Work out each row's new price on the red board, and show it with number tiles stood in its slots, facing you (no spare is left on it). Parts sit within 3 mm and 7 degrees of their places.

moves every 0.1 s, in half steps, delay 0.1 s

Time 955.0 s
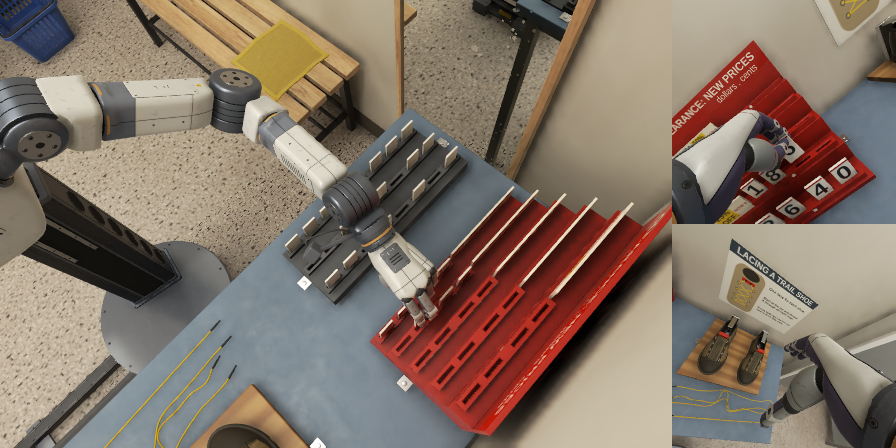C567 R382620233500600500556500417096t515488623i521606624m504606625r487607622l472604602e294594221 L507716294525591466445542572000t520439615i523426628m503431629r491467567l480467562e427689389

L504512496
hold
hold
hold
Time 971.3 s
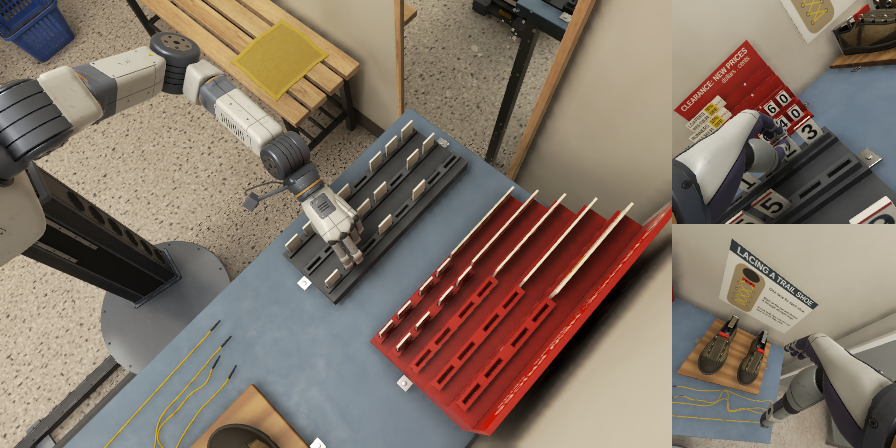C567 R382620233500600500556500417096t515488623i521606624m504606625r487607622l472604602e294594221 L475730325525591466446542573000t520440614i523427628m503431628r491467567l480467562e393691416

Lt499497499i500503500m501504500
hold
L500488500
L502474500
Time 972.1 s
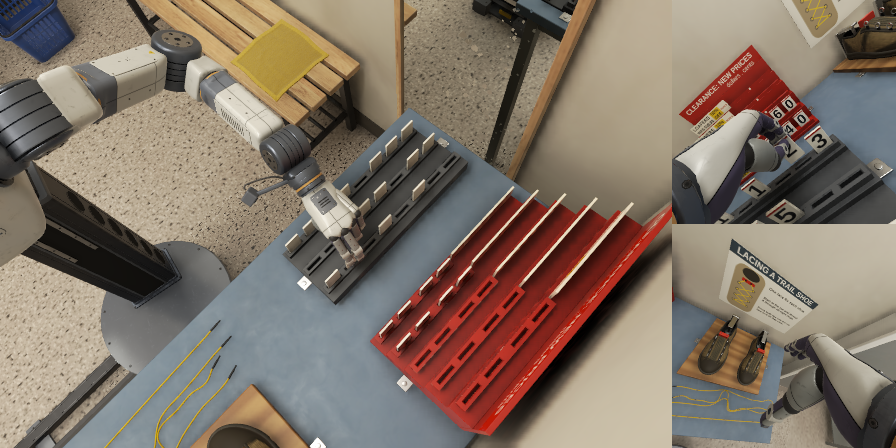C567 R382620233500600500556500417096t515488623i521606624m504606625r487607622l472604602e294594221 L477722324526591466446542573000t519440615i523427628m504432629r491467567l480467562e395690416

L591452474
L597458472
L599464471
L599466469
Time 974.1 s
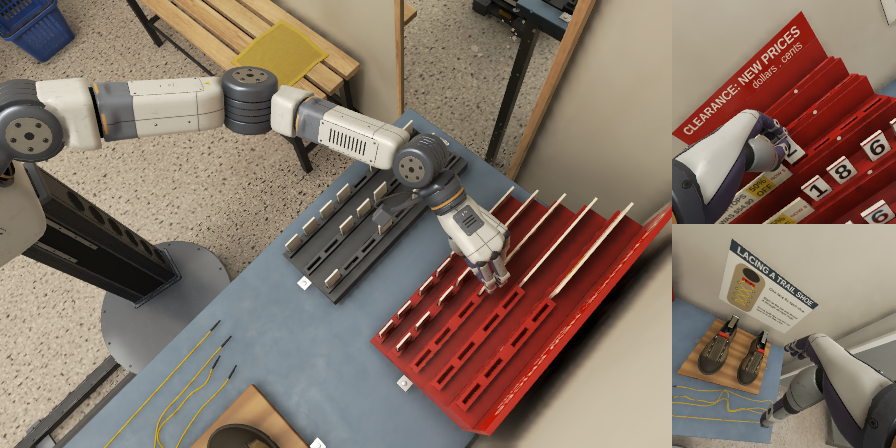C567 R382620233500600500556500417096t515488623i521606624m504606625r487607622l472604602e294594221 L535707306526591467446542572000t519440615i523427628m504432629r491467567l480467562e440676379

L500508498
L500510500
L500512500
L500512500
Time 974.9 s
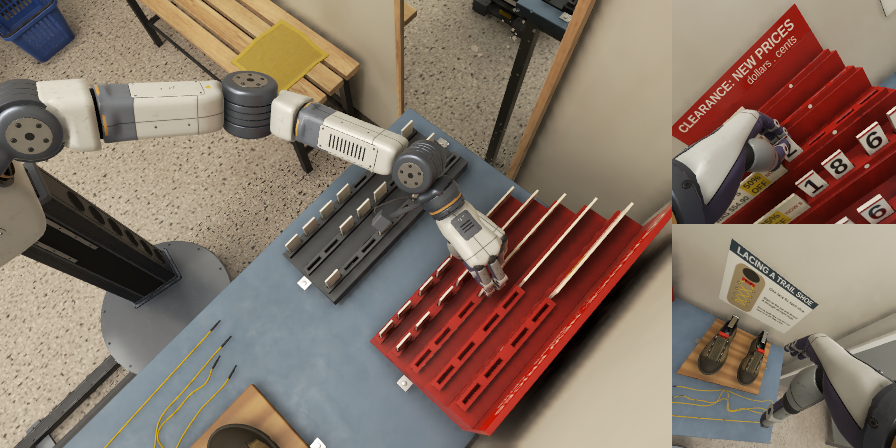C567 R382620233500600500556500417096t515488623i521606624m504606625r487607622l472604602e294594221 L535711306527590467446543573000t519440615i523427628m504432629r491467567l480467562e439678378

hold
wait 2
Lt498512506i498497500m500496500
Lt499512506
Lt499512506
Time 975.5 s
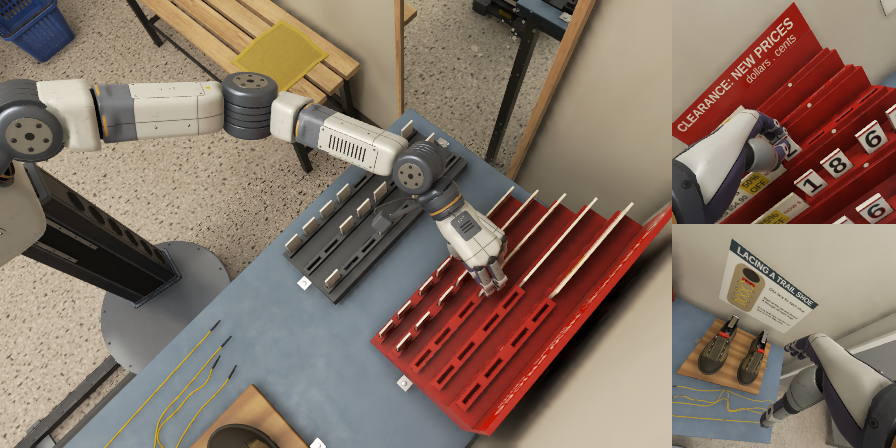C567 R382620233500600500556500417096t515488623i521606624m504606625r487607622l472604602e294594221 L535712306527590467446543573001t518444618i522426628m504431629r491467567l480467562e439678378

Lt498512505i499498500m500497500
Lt498508503i500498500
Lt498504501m500497499
Li501498500
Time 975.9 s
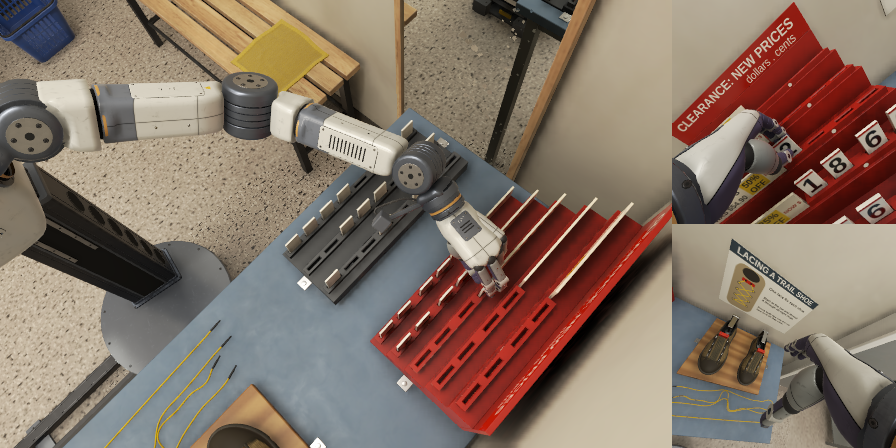C567 R382620233500600500556500417096t515488623i521606624m504606625r487607622l472604602e294594221 L535712306527590467446543573018t516458624i521423628m504427629r491467567l480467562e439678378

Li500498499m500497499
Li500498499
Lt500499500i500498499m500497499
Li500500499
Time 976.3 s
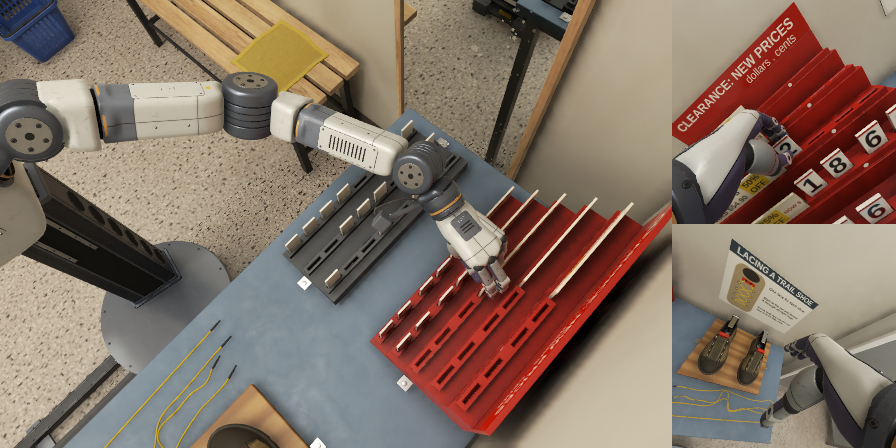C567 R382620233500600500556500417096t515488623i521606624m504606625r487607622l472604602e294594221 L535712306527590467446543573020t516457623i521421627m504423628r491467567l480467562e439678378

hold
Li500502500m500500499
L500488500i500503500m500501499
L500474500
L496464504i500501500m500501499
L491466514m500501499
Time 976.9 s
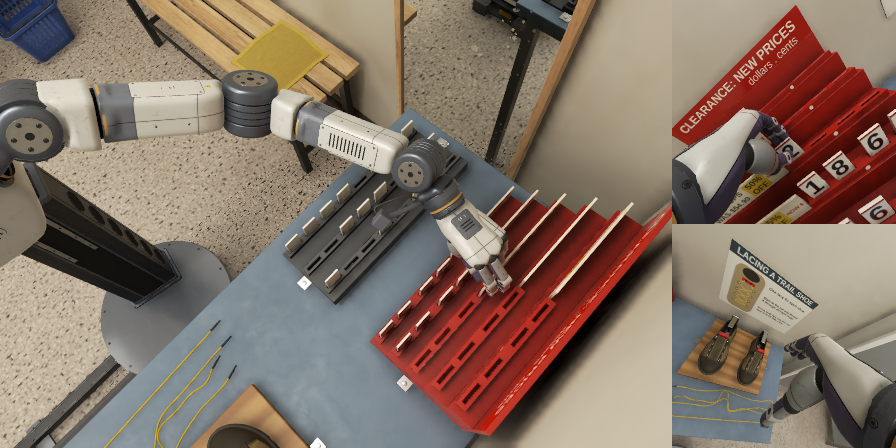C567 R382620233500600500556500417096t515488623i521606624m504606625r487607622l472604602e294594221 L535708306527590467446543573018t516456623i521424626m504423627r491467567l480467562e439676380

L480474543m500501499
L467488568
L460500584m500501500e457502576
L458508592e447524566
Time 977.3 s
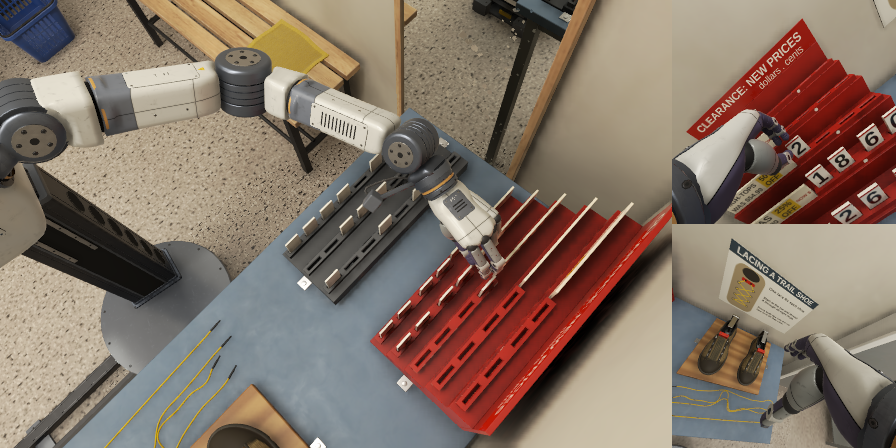C567 R382620233500600500556500417096t515488623i521606624m504606625r487607622l472604602e294594221 L530704316528590467446543573017t516456623i521423626m504424625r491467567l480467562e434673393

L456516598e441534561
L456520598e438534553
L457524602498502502500e436536545
L457524602
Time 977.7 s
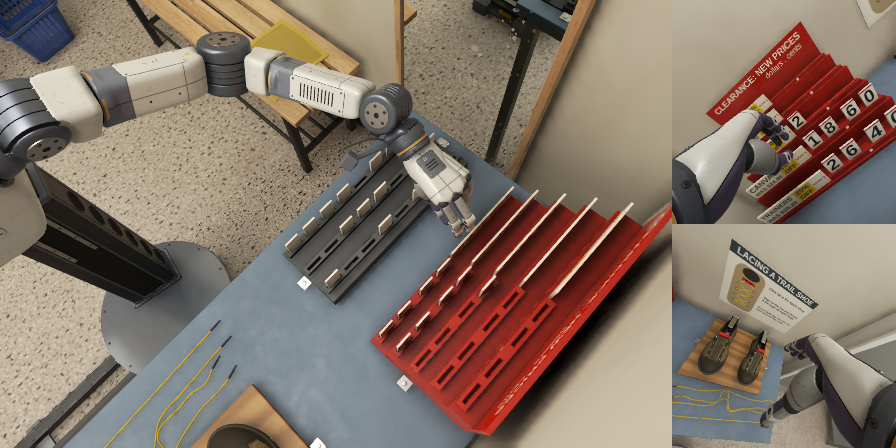C567 R382620233500600500556500417096t515488623i521606624m504606625r487607622l472604602e294594221 L522706333528590467446543572017t516456623i521423626m504425626r491467567l480467562e425679403

L457528600500500502500
L457530600
L458532598500500502500
L456536598
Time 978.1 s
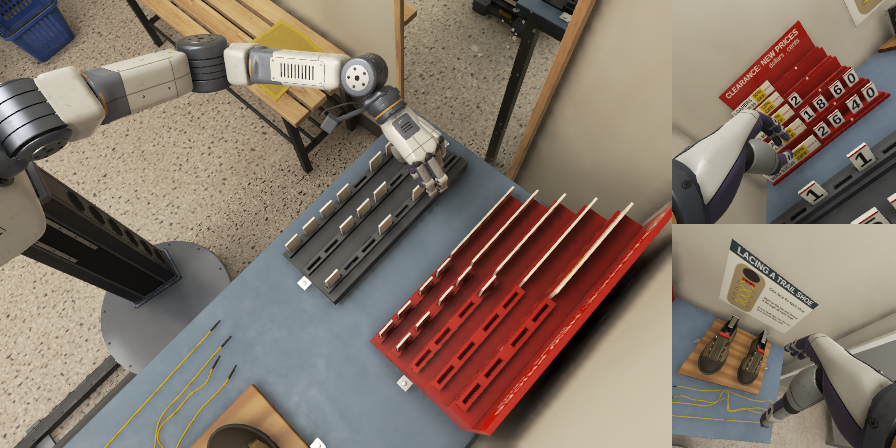C567 R382620233500600500556500417096t515488623i521606624m504606625r487607622l472604602e294594221 L512712357527590466446543572017t516456623i521423626m504425626r491467567l480467562e408687411

L458536596500500504500e451514520
L458540596e457508518
L460542594e461510514
L462546588e466512508
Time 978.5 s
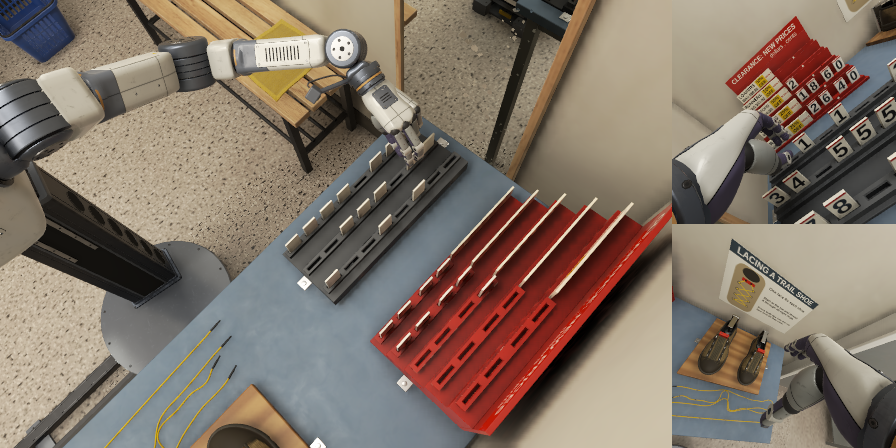C567 R382620233500600500556500417096t515488623i521606624m504606625r487607622l472604602e294594221 L504718375526591466446543572017t516456623i521423626m504425626r491467567l480467562e400690414

L471546567e478512501
L480548547e488512497
L491546522e498512492
L496544506
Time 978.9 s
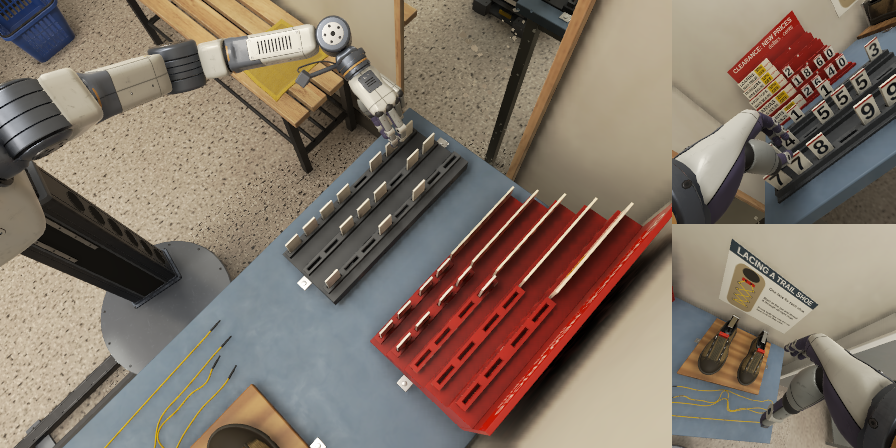C567 R382620233500600500556500417096t515488623i521606624m504606625r487607622l472604602e294594221 L497729390526590466445543572017t516456623i521423626m504425626r491467567l480467562e395693414

L500536500
L500524500
hold
hold
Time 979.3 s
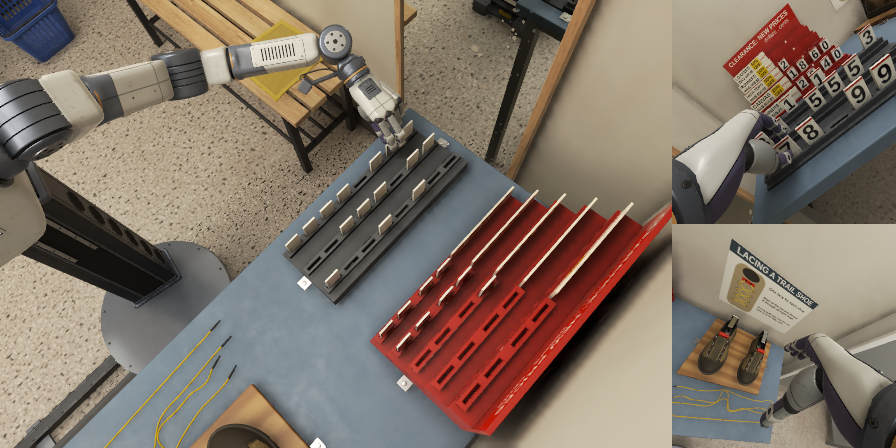C567 R382620233500600500556500417096t515488623i521606624m504606625r487607622l472604602e294594221 L497736390526591466446542572017t516456623i521423626m504425626r491467567l480467562e396695412

L500500500
hold
Lt501493497i500503500m500504500
Lt502488495i501502501m499503501
Li502503501
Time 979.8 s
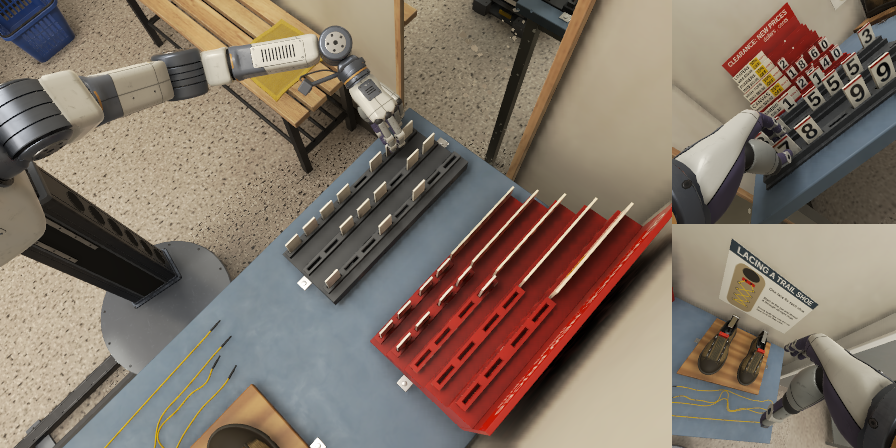C567 R382620233500600500556500417096t515488623i521606624m504606625r487607622l472604602e294594221 L497736391526591466445542572009t517451621i521425627m504428626r491467567l480467562e396695412

Lt502491496i501503501m500503501
Lt502494496
hold
Lt501496496i500502500m500503500
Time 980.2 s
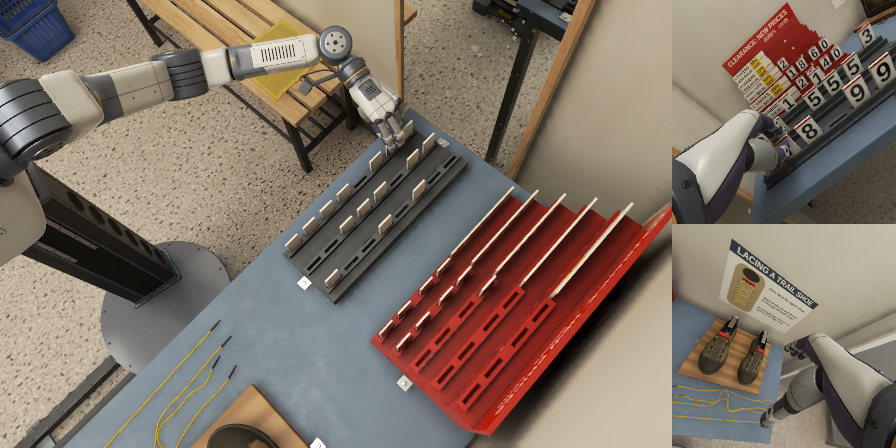C567 R382620233500600500556500417096t515488623i521606624m504606625r487607622l472604602e294594221 L497736391526591466445542572000t519442616i522427628m503430627r491467567l480467562e396695412

Lt501495495
Lt501494495
Lt501494496m500503500
Lt500496498
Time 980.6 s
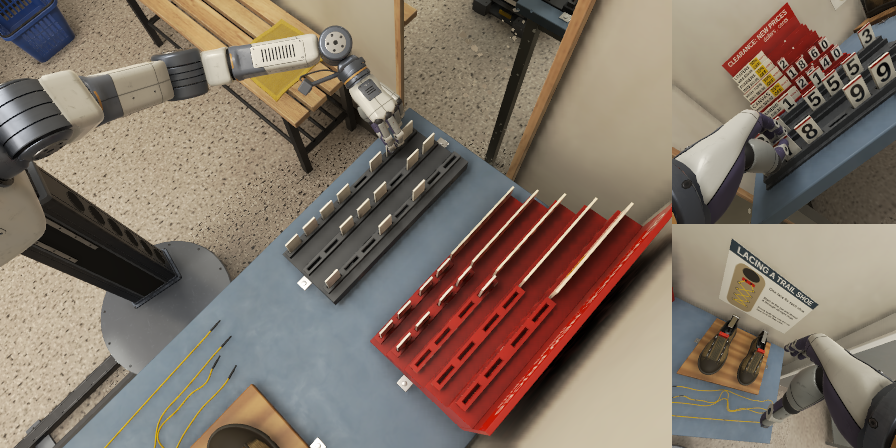C567 R382620233500600500556500417096t515488623i521606624m504606625r487607622l472604602e294594221 L497736391526591466445542572000t520440614i522427628m503431627r491467567l480467562e396695412

Lt500496498m500503500
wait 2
L500488500
L500474498
L502446490
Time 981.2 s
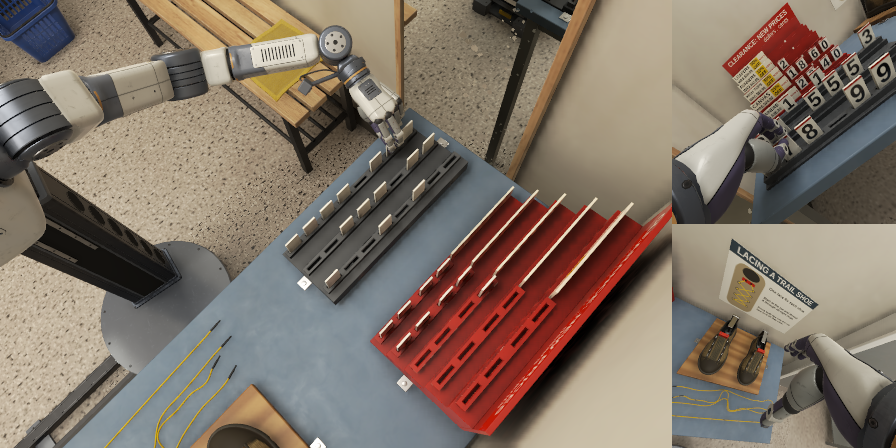C567 R382620233500600500556500417096t515488623i521606624m504606625r487607622l472604602e294594221 L497734391525591466445542572000t520440614i522427628m503432628r491467567l480467562e395694413

L507424480
L514418457
L519424433e517474513
L526438415e524476507
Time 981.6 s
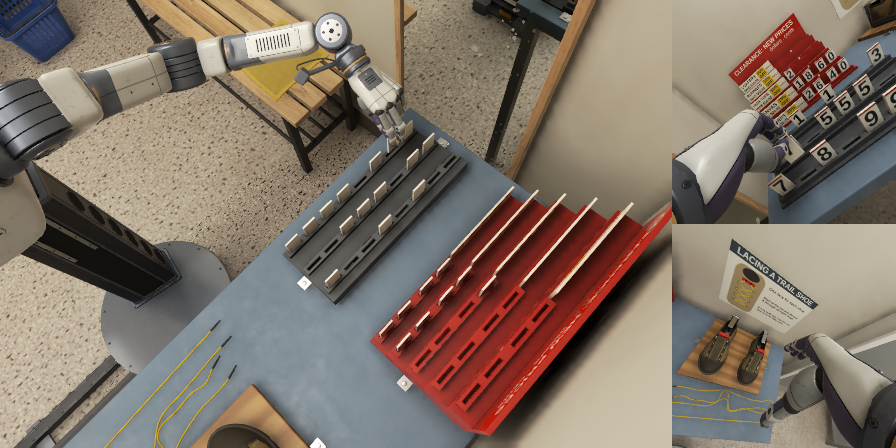C567 R382620233500600500556500417096t515488623i521606624m504606625r487607622l472604602e294594221 L499719384526591467445542572000t520440614i522427628m503432628r491467567l480467562e396689416

L528450405e534480498
L530460401e540484490
L529464399e545482486
L529472399e549480484
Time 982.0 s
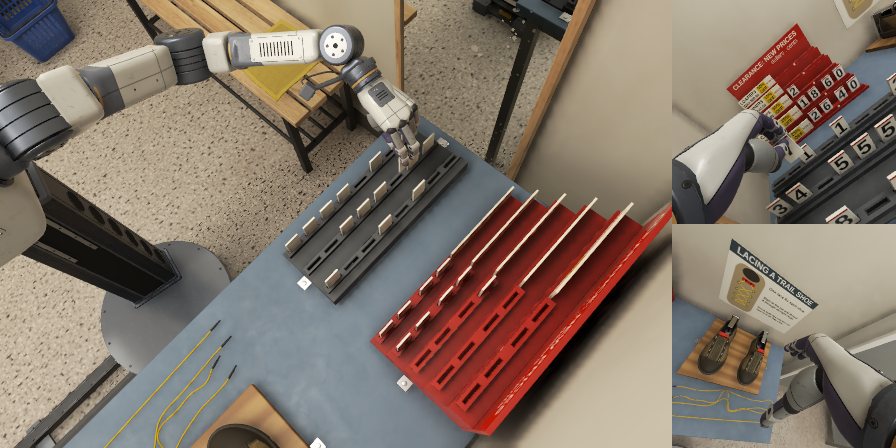C567 R382620233500600500556500417096t515488623i521606624m504606625r487607622l472604602e294594221 L504710367525591467445542573000t520440614i522427628m503432628r491467567l480467562e402686415

L531476396e553476482
L531480396e557474477
L531482396e559470471
L531486394e561466467
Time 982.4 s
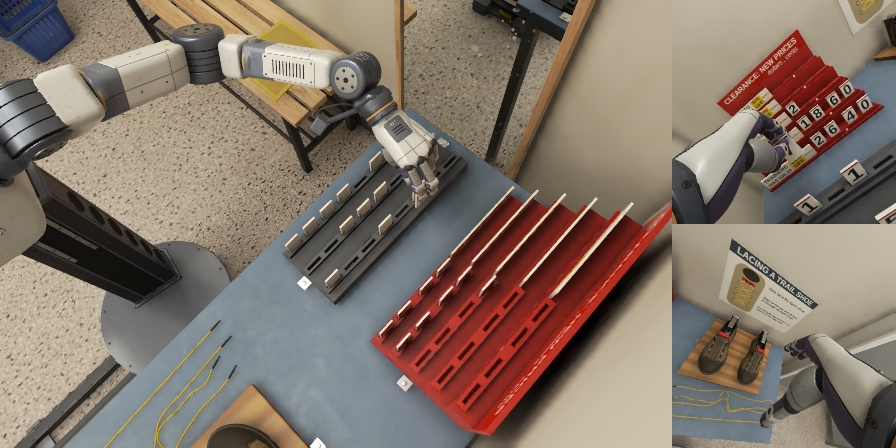C567 R382620233500600500556500417096t515488623i521606624m504606625r487607622l472604602e294594221 L511705345525591467445542573000t520440614i522427628m503432628r491467567l480467562e414681411

L533490392498500500500e564458463
L533496392e566454457
L533498396e564452451
L530500407
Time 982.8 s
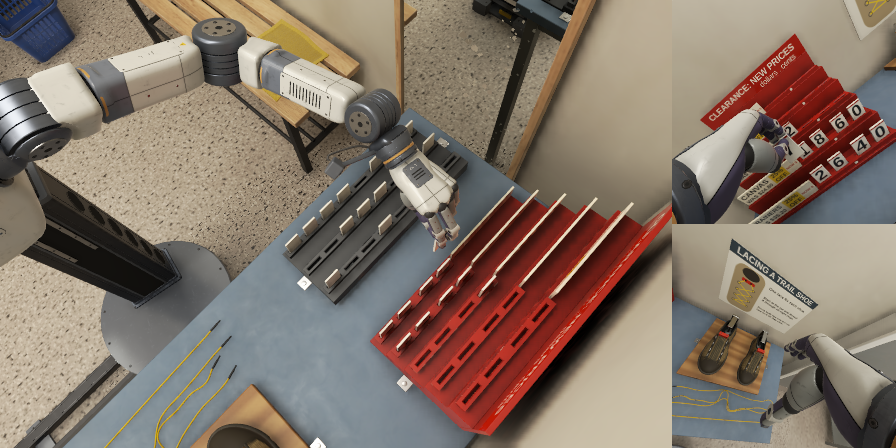C567 R382620233500600500556500417096t515488623i521606624m504606625r487607622l472604602e294594221 L519703319525591466445542572000t520440614i522427628m503432628r491467567l480467562e431670401

L526504421
L525508431
L523512439
L520516449
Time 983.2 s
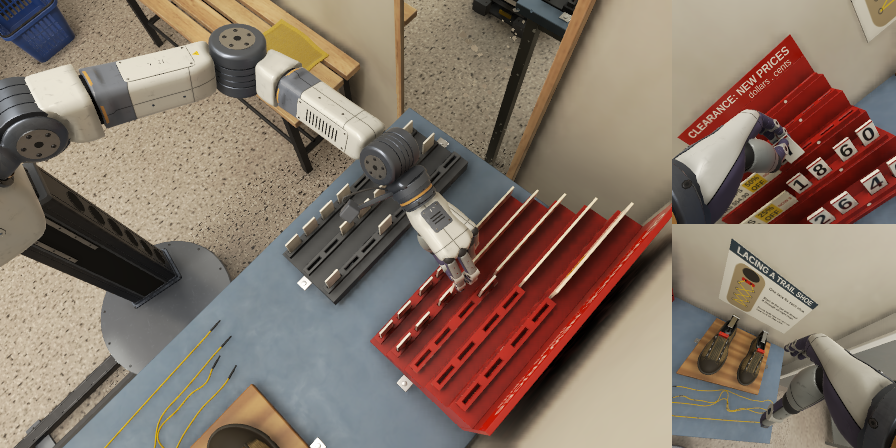C567 R382620233500600500556500417096t515488623i521606624m504606625r487607622l472604602e294594221 L524704303525591466445542572000t520440614i522427628m503432628r491467567l480467562e438670389

L512516465500500498500
L507512482
hold
hold
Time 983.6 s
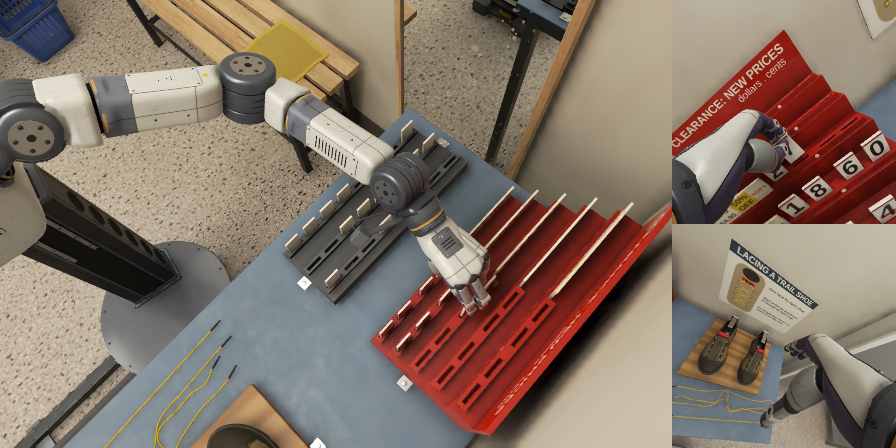C567 R382620233500600500556500417096t515488623i521606624m504606625r487607622l472604602e294594221 L527707297525591466446542572000t520440614i522427628m503432628r491467567l480467562e439674383

hold
hold
L500502500
L500506500504504502500
L500508502504506502500
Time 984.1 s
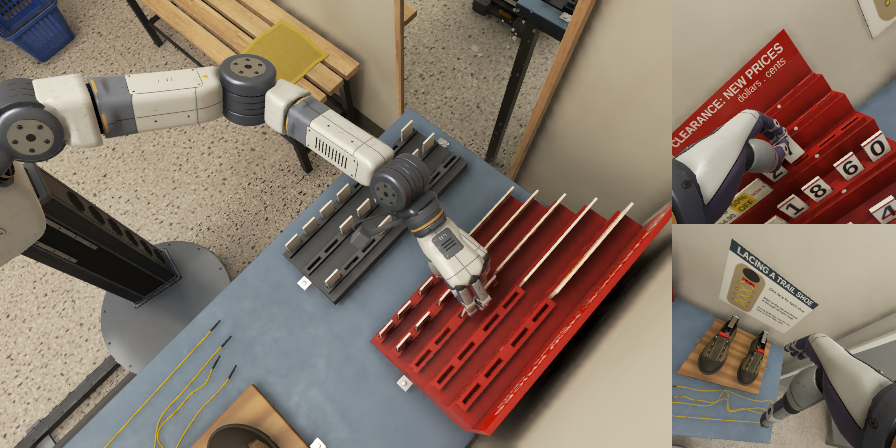C567 R382620233500600500556500417096t515488623i521606624m504606625r487607622l472604602e294594221 L527707297526591466446542572000t520440614i522427628m503432628r491467567l480467562e439674383

L500508500
L500512500502502500500
L500512500
L500510500
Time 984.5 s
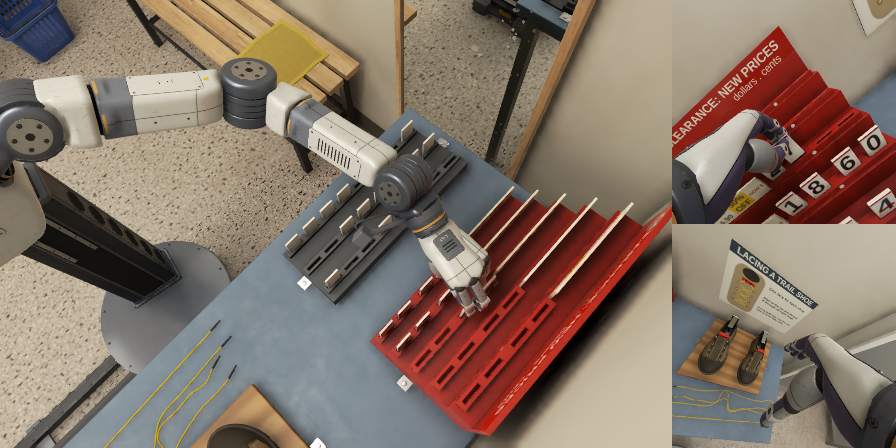C567 R382620233500600500556500417096t515488623i521606624m504606625r487607622l472604602e294594221 L527709297524592468448540575000t520440614i522427628m503432628r491467567l480467562e439675381

L500510500
L500510500
L500510500
L500508500
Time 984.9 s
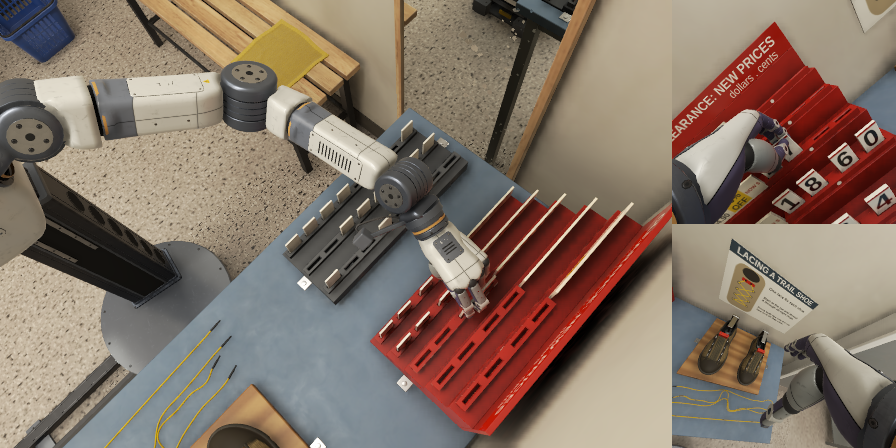C567 R382620233500600500556500417096t515488623i521606624m504606625r487607622l472604602e294594221 L527711297524592468448540575000t520440614i522427628m503432628r491467567l480467562e439676381

hold
hold
hold
hold
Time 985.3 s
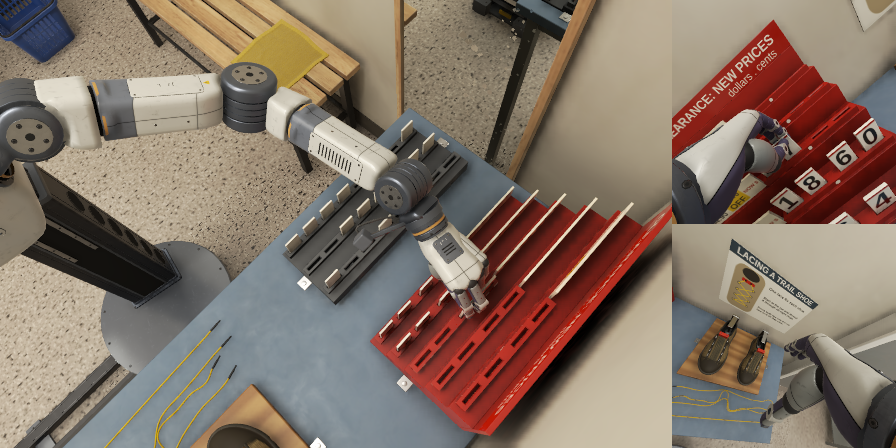C567 R382620233500600500556500417096t515488623i521606624m504606625r487607622l472604602e294594221 L527712297524592468448540575000t520440614i522426628m503432628r491467567l480467562e439676381

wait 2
Lt498511506i498497500m500497500
hold
Lt498511506
L502502500t498511505i499498500m500497500
Lt498507503i500498499m501497499
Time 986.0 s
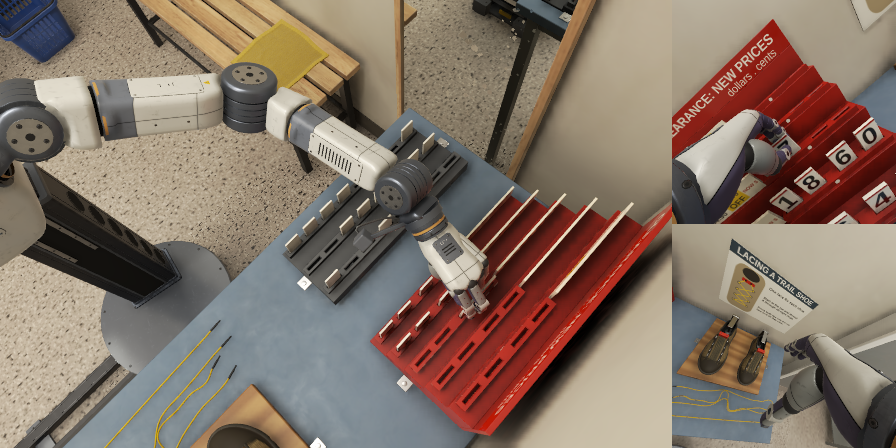C567 R382620233500600500556500417096t515488623i521606624m504606625r487607622l472604602e294594221 L527712297524592468448540575010t517452620i520424628m503428628r491467567l480467562e439676381

hold
Lt499502501i501498499m501497499
hold
Li500500499m500498499
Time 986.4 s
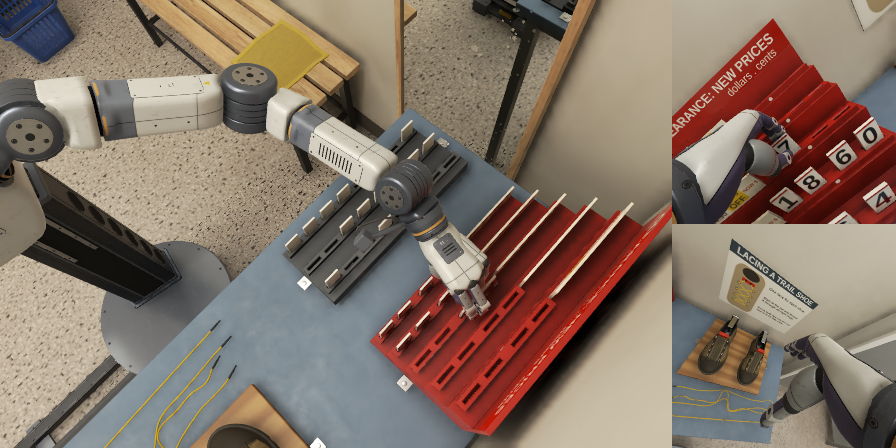C567 R382620233500600500556500417096t515488623i521606624m504606625r487607622l472604602e294594221 L527712297524592468448540575018t516457623i521422627m504425627r491467567l480467562e439676380

hold
Li500502499m500500499
Lt500499500i500502499
Li500503500
hold
L500492500i500501500
L500480500
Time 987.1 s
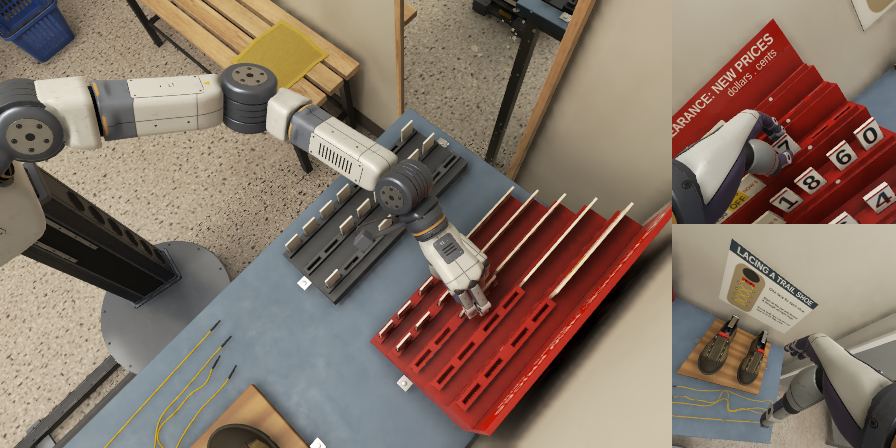C567 R382620233500600500556500417096t515488623i521606624m504606625r487607622l472604602e294594221 L527712297524592468448540575016t516456623i521425626m504425626r491467567l480467562e439676380

L498468502
L494462508
L489468531
L485480563
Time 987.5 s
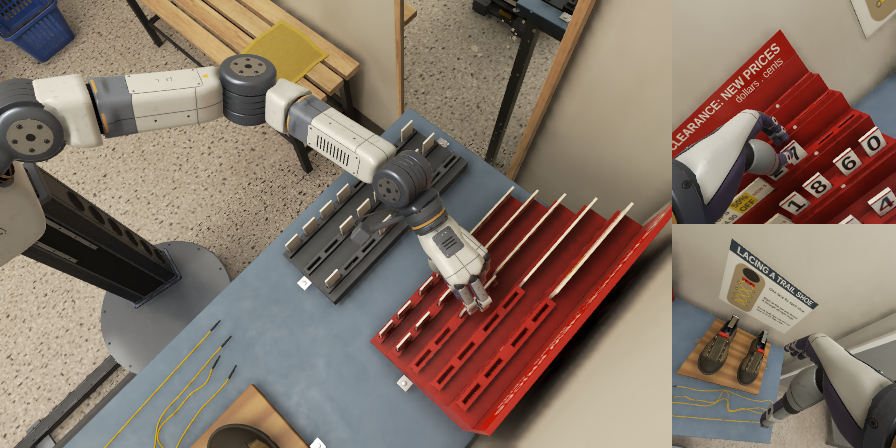C567 R382620233500600500556500417096t515488623i521606624m504606625r487607622l472604602e294594221 L526705300524592468448540575016t516456623i521425625m504425626r491467567l480467562e439672385

L478494583e469482571
L476504593498500500500e455520562
L476512599e446544552
L477518607
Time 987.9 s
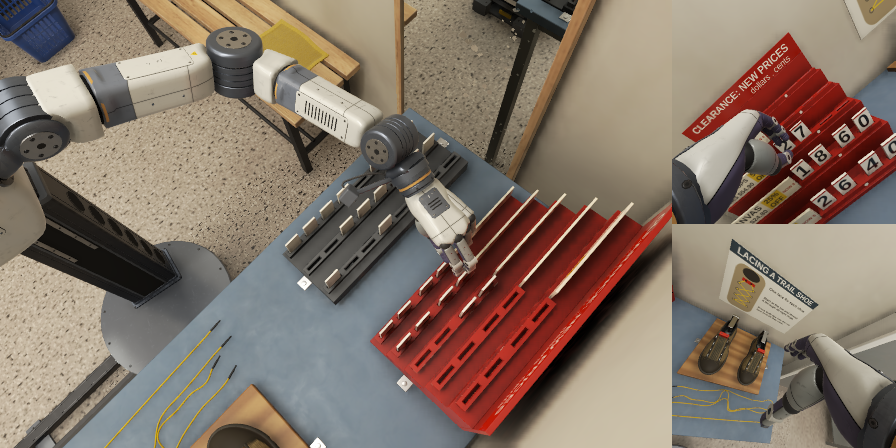C567 R382620233500600500556500417096t515488623i521606624m504606625r487607622l472604602e294594221 L521705318524591467448541575016t516456623i521425625m504425626r491467567l480467562e431673398

L477520609500498500500
L477522609
L477528611500498502500
L477530607498498502500
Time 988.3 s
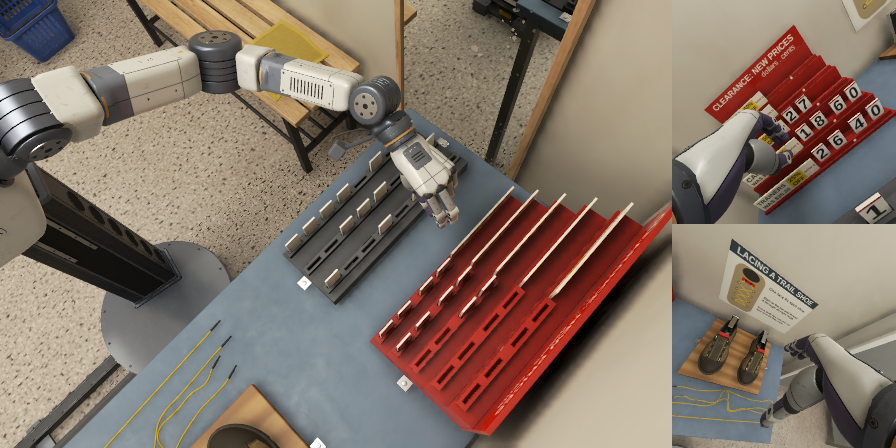C567 R382620233500600500556500417096t515488623i521606624m504606625r487607622l472604602e294594221 L516709341525591467447542574016t516456623i521425625m504425626r491467567l480467562e418682406

L479534607e451526522
L479536605e457520518
L479538605500500500500e461518514
L477542603500498500500e464518512
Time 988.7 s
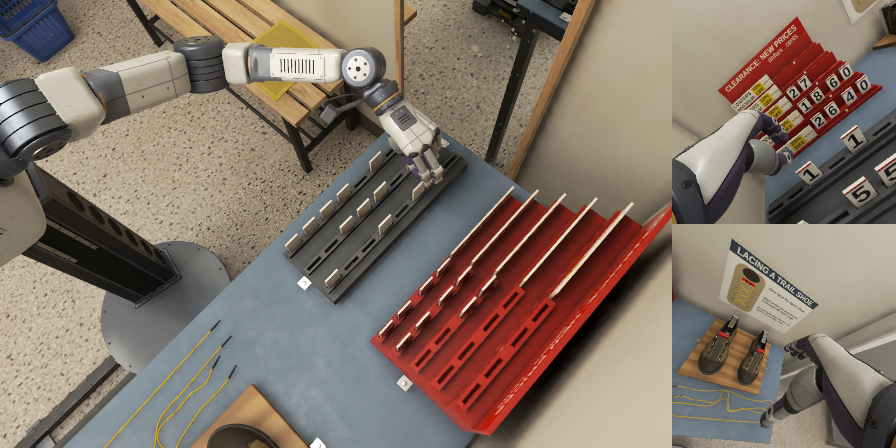C567 R382620233500600500556500417096t515488623i521606624m504606625r487607622l472604602e294594221 L512716364525591466446542573016t516456623i521425625m504425626r491467567l480467562e409687410

L480544593e474514507
L485548571e486512501
L492550544
L497550520
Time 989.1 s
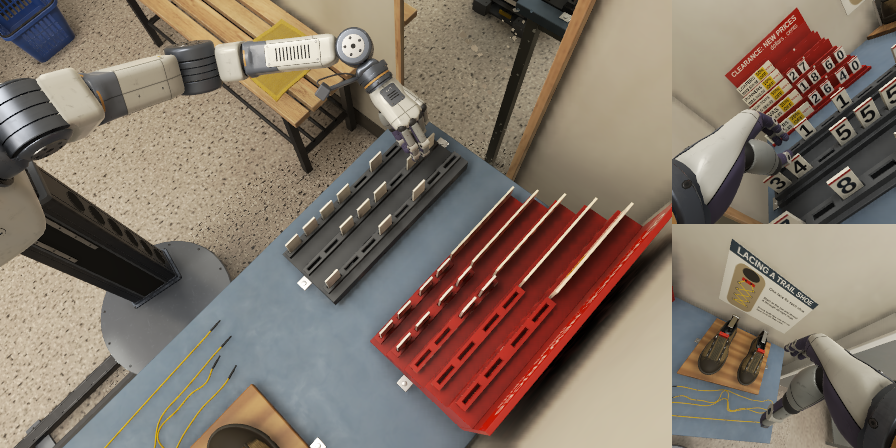C567 R382620233500600500556500417096t515488623i521606624m504606625r487607622l472604602e294594221 L508726379525591466446542572016t516456623i521425625m504425626r491467567l480467562e405690411

L500542506
L500532500
L500520498
hold
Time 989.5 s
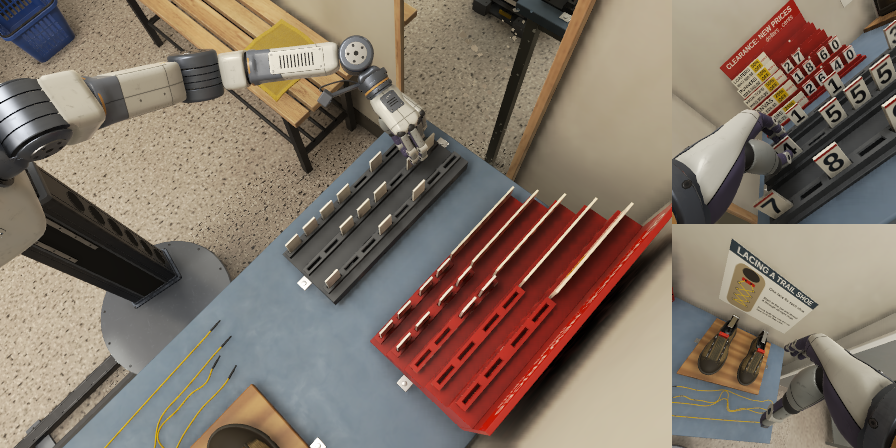C567 R382620233500600500556500417096t515488623i521606624m504606625r487607622l472604602e294594221 L508733380525591466446542573016t516456623i521425625m504425626r491467567l480467562e405693408

hold
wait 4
L500498502
hold
hold
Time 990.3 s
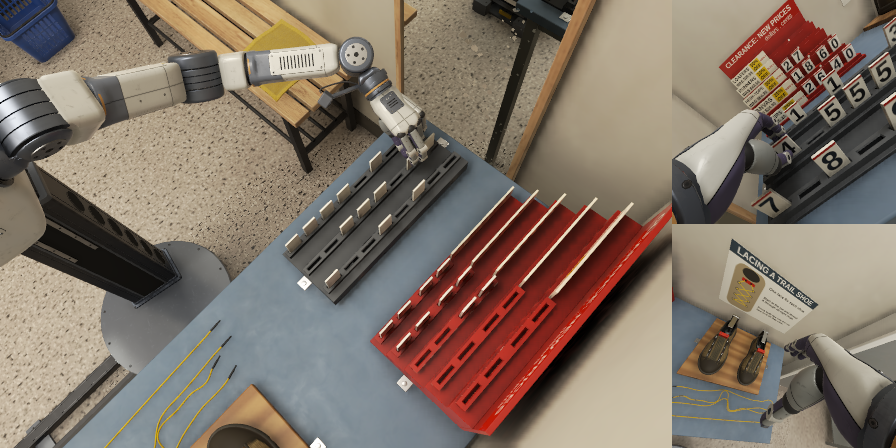C567 R382620233500600500556500417096t515488623i521606624m504606625r487607622l472604602e294594221 L508733380525591466446542573016t516456623i521425625m504425626r491467567l480467562e405693408

hold
Lt503488495i501502501m500503501
Lm499503501
Lt502489495i502503501
Lt501493496m499503501
Lt501495497i500502501
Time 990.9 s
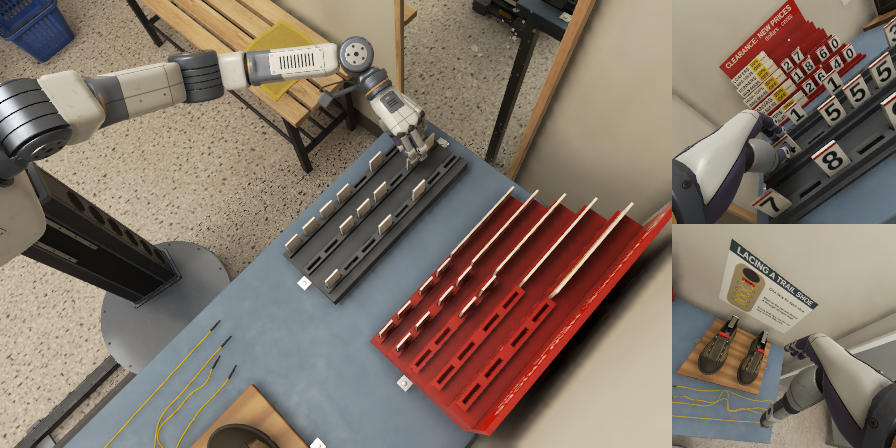C567 R382620233500600500556500417096t515488623i521606624m504606625r487607622l472604602e294594221 L508733380525591466446542573002t518445618i522427626m503427627r491467567l480467562e405693408

Lt501496497i500502501m500503501
Lt501495496m500503501
Lt501494495
Lt501494495m500503500
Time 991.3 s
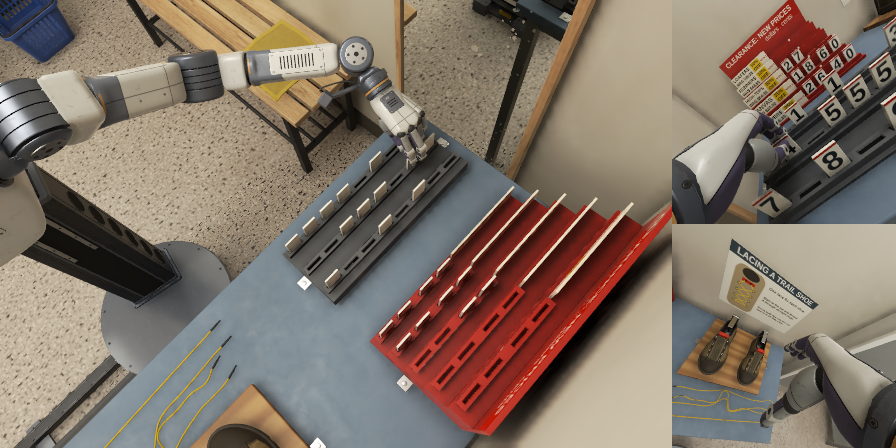C567 R382620233500600500556500417096t515488623i521606624m504606625r487607622l472604602e294594221 L508733380525591466446542573000t519441615i523427628m503430628r491467567l480467562e405693408

Lm500504499
Lt501496498
hold
L500498500
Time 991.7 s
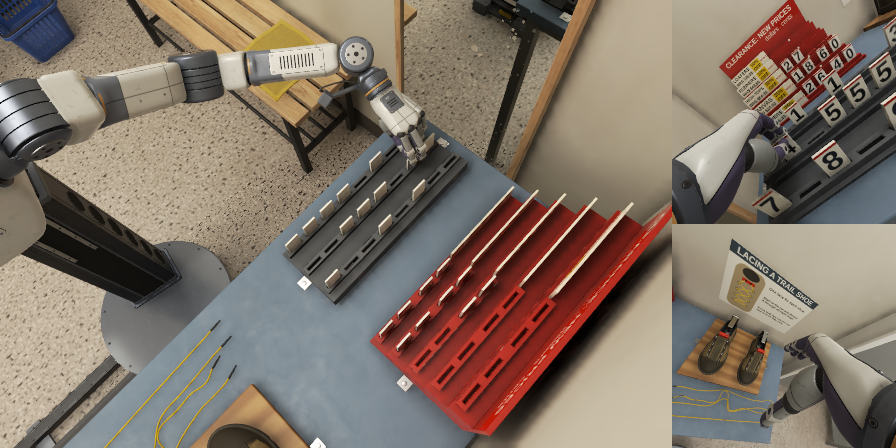C567 R382620233500600500556500417096t515488623i521606624m504606625r487607622l472604602e294594221 L508733380525591466446542573000t520440614i523427628m503432628r491467567l480467562e405693408

L500488500
L500474498
L499450488
L501432474
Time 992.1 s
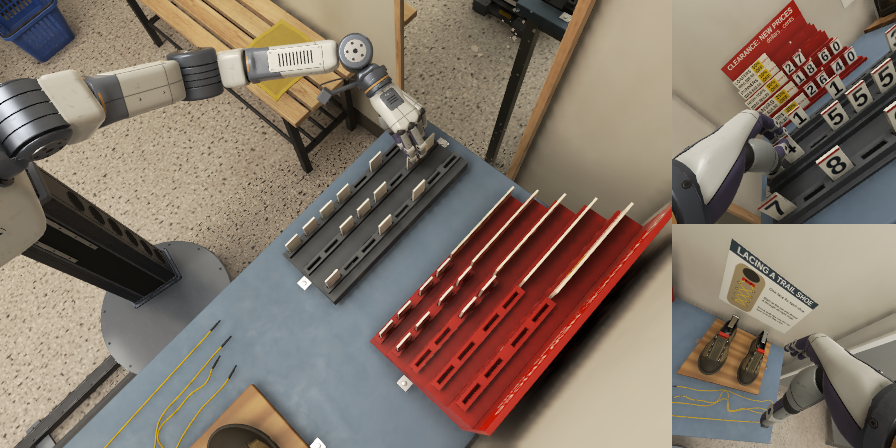C567 R382620233500600500556500417096t515488623i521606624m504606625r487607622l472604602e294594221 L508729380525591466445542572000t520440614i523427628m503432628r491467567l480467562e405692409

L502428450e501476518
L503434426e507478514
L504446408e512482505
L506454402e520484499
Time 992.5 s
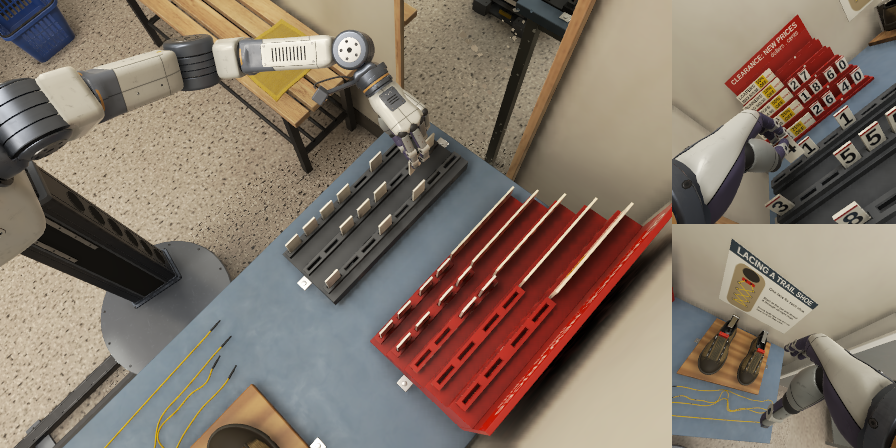C567 R382620233500600500556500417096t515488623i521606624m504606625r487607622l472604602e294594221 L509714365525591467445542573000t520440614i523427628m503432628r491467567l480467562e406687413

L505460398e526482495
L505466398e532480493
L505470396e538476488
L505476396e541472486
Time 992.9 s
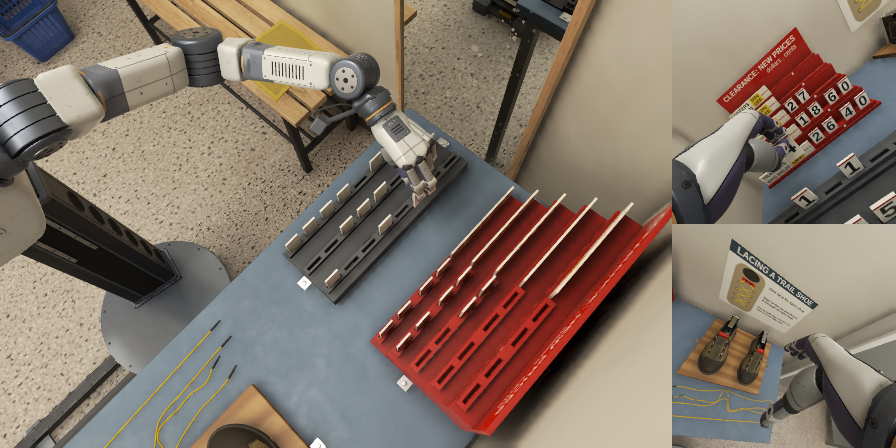C567 R382620233500600500556500417096t515488623i521606624m504606625r487607622l472604602e294594221 L510706344525591467445542573000t520440614i523427628m503432628r491467567l480467562e413682411

L505478394e547468482
L505482394e551464478
L507484392e557458471
L507488394e558452465
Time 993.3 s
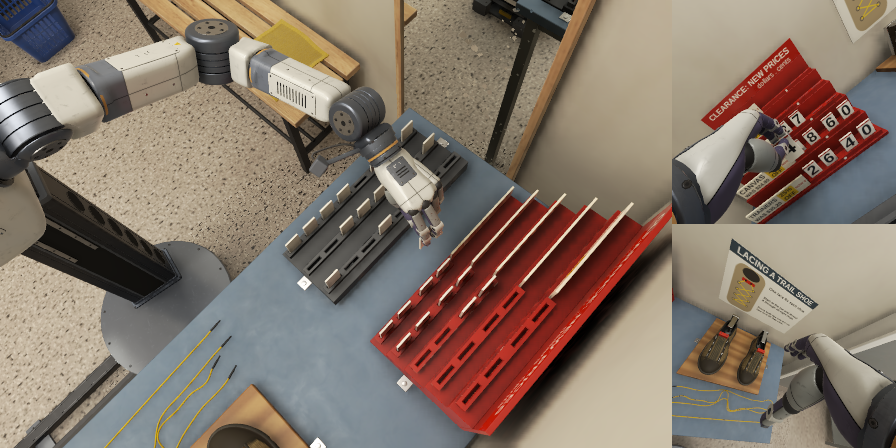C567 R382620233500600500556500417096t515488623i521606624m504606625r487607622l472604602e294594221 L511702321525591467445542573000t520440614i523427628m503432628r491467567l480467562e424674406

L507492400498500500500e558446461
L508496404e556448455
L510502413
L513506423e532512445
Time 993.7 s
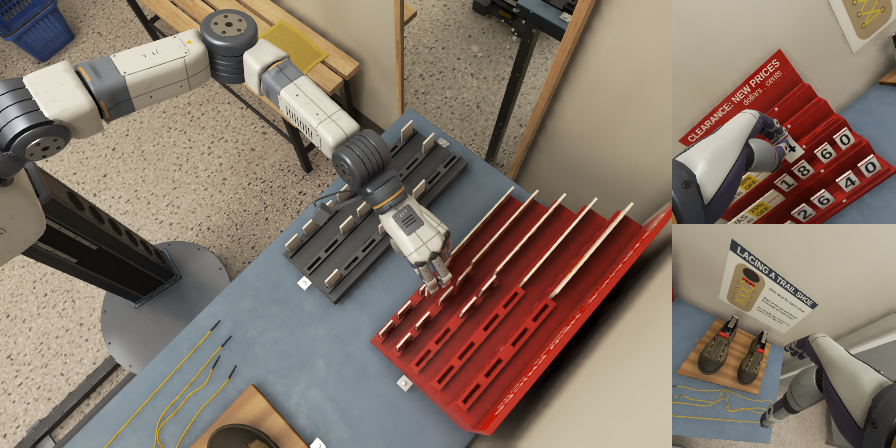C567 R382620233500600500556500417096t515488623i521606624m504606625r487607622l472604602e294594221 L513702300525591466445542573000t520440614i523427628m503432628r491467567l480467562e435664397

L513510431e517550439
L509518438
L510520452
L507520468
